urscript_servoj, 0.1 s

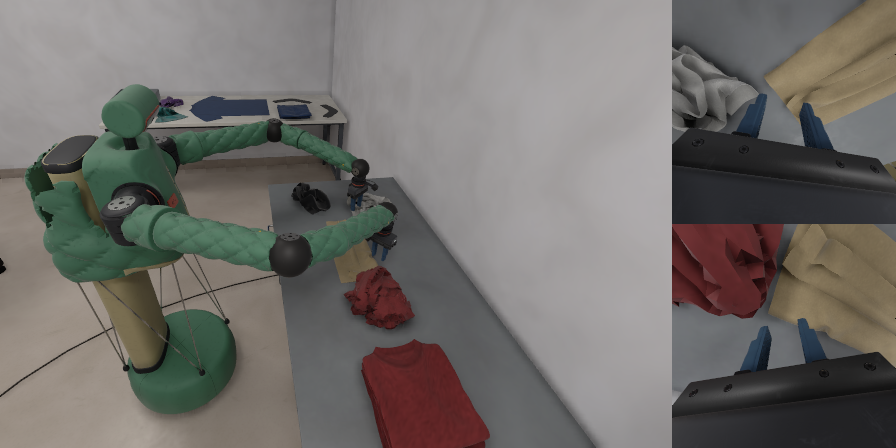R joints 97 35 -107 78 98 -78 4, 936 -223 906, 0 0 -100, -62 79 0, 36. L joints 92 30 -98 77 -88 83 -4, 937 147 908, 0 0 -100, -77 -64 0, 44. Torso joints 629. Base. Camera 492 -1208 1814, 20 79 -58, 98 -21 5
servoj([1.6884, 0.6064, -1.8696, 1.3637, 1.7094, -1.3558, 0.0623]) # right
rq_move(171) # right
servoj([1.5988, 0.5266, -1.7161, 1.3463, -1.5287, 1.4409, -0.0633]) # left
rq_move(153) # left
set_torso([0.629])
set_base([0.000, 0.000, 0.0000])

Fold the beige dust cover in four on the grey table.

servoj([1.6869, 0.5947, -1.8857, 1.3525, 1.7081, -1.3421, 0.1666]) # right
servoj([1.5897, 0.5193, -1.7200, 1.3312, -1.5318, 1.4328, 0.0690]) # left
set_torso([0.626])
set_base([0.000, 0.000, -0.0001])
